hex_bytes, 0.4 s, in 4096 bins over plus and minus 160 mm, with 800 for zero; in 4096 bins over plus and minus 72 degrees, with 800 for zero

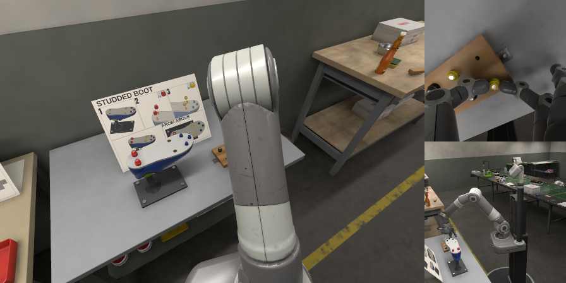R 151 664 602, -1 100 0, 99 1 -12, 15, tips 0 -21 157, 30 104 172, 0 16 160, -30 107 170. Base. Head -14 46. Camera 693, 0 72 70, 100 0 0

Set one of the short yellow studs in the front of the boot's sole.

7E77DB5E9800800800FFF8008008008008187EB80080C80C8007F97FB800800800800800
